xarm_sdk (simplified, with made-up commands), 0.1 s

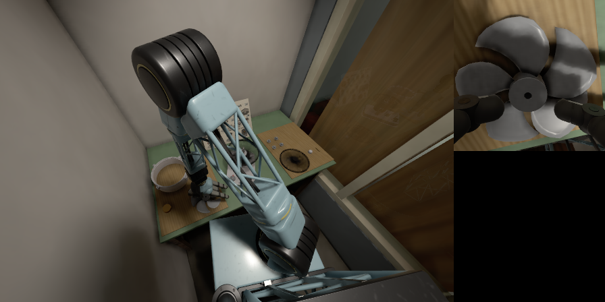R 382 259 841, 0 -3 -100, -6 -100 3, 51, tips 0 -38 160, 30 123 158, 0 36 162, -30 125 157. Base. Camera 16 192 1700, 61 -10 -78, -16 -99 0
arm.set_servo_cartesian([382.0, 258.7, 841.4, 178.1, 0.1, -3.6])
arm.set_gripper_position(282)
arm.move_thumb(0.0, -37.9, 160.1)
arm.move_index(30.3, 123.4, 158.2)
arm.move_middle(0.0, 36.0, 162.1)
arm.move_ring(-30.3, 124.7, 157.0)
base.move(0.0, 0.0, 0.0)

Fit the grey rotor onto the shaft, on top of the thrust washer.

arm.set_servo_cartesian([381.4, 258.7, 825.2, 178.6, 0.0, -3.8])
arm.set_gripper_position(281)
arm.move_thumb(0.0, -38.0, 160.0)
arm.move_index(30.3, 125.4, 156.3)
arm.move_middle(0.0, 36.2, 161.9)
arm.move_ring(-30.3, 125.1, 156.7)
base.move(0.2, 0.0, 0.0)
